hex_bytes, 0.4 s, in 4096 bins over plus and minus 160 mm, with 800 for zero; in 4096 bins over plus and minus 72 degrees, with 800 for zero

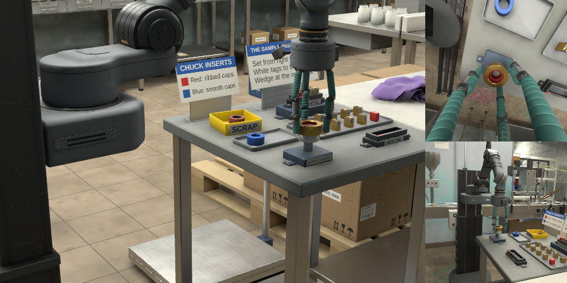R 226 450 1459, 0 100 0, -13 0 99, 66. Base. Camera 537, 0 32 95, 100 0 0

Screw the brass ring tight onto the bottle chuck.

800800800807804460CB5800800800
